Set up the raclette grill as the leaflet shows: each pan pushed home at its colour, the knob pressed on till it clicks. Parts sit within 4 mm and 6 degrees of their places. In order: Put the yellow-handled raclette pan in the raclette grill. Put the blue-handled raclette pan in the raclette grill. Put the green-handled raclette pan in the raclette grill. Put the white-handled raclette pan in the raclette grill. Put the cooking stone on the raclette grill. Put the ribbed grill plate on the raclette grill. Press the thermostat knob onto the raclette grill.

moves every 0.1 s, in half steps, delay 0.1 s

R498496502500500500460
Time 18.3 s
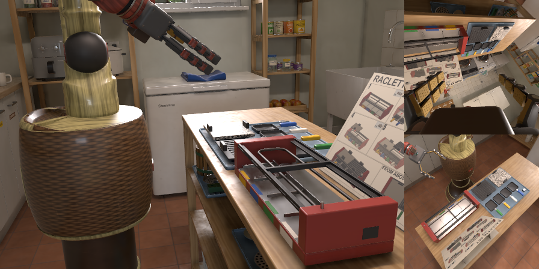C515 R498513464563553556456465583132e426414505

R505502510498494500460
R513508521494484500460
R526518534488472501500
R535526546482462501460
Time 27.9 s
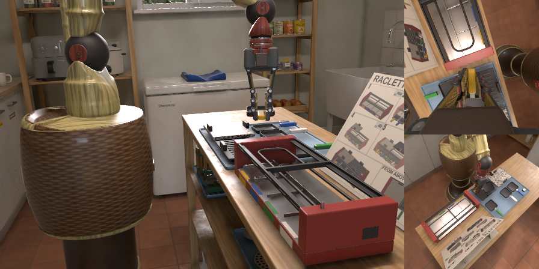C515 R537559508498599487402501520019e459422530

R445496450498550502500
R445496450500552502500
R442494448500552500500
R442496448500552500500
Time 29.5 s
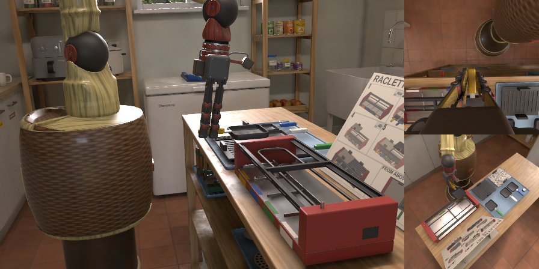C515 R502559474486599497479500598019e446419518

hold
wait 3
R496496504
hold
hold
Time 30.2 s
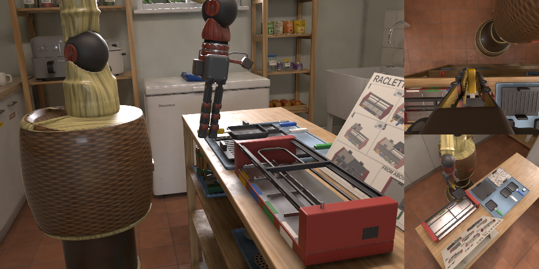C515 R501559474486599496479501598019e446419518

hold
R457490493
R421490487
R409520486
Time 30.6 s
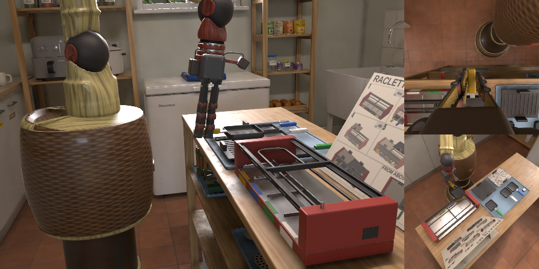C515 R497559473486599497479500598019e445419519

R425558489
R460592495500500502500
R496602500
R531580508
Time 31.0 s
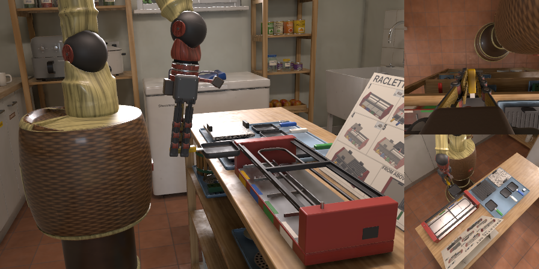C515 R484572472486599498479500598019e442420516

R557544514
R575516519
R580508521
R573504519
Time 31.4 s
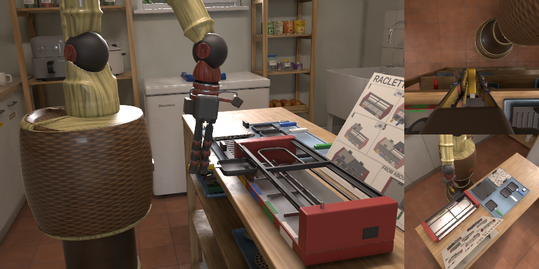C515 R497582474485599497479500598019e455428511

R561502514
R539500509
R518498505
R504496504
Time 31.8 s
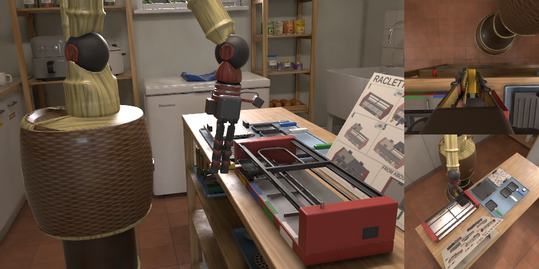C515 R508583476486599497479500598019e462431511

R500496502
hold
hold
hold
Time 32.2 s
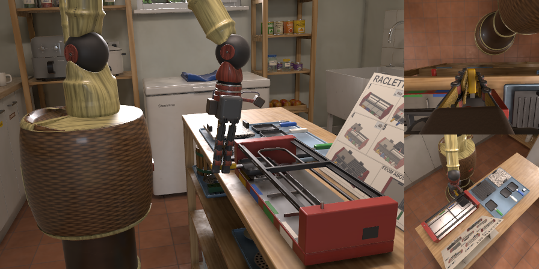C515 R509583476486599497479500598019e463431511

hold
R512504503
R524510502500498498500
R522510503
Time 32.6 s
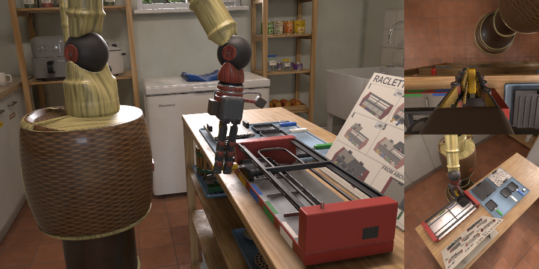C515 R511584477486599497479500598019e464432511

R508504501
R502498502
R502496500
hold
